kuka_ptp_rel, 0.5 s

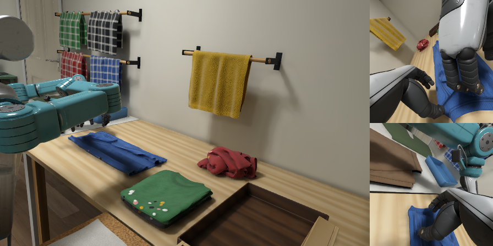R joints 115 -7 -93 85 -115 66 -120, 522 181 72, 0 -1 -100, 77 63 0, 53, tips 16 13 124, 21 81 125, 4 81 125. L joints 92 42 -61 79 100 -72 -39, 640 185 67, 2 -7 -100, -34 94 -7, 55, tips 15 -11 124, 21 -82 126, 4 -82 126. Torso joints 116. Base. Camera -78 -877 462, 77 57 -28, 61 -79 8

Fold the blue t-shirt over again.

R: PTP_REL {A1 -4.91, A2 -2.00, A3 0.41, A4 -2.80, A5 -3.97, A6 -0.56, A7 -1.71}
R: GRIP(52.4)
L: PTP_REL {A1 -1.12, A2 0.04, A3 -1.68, A4 -0.42, A5 0.29, A6 2.36, A7 -2.23}
L: GRIP(55.7)
SET_torso({t1 -1.0})
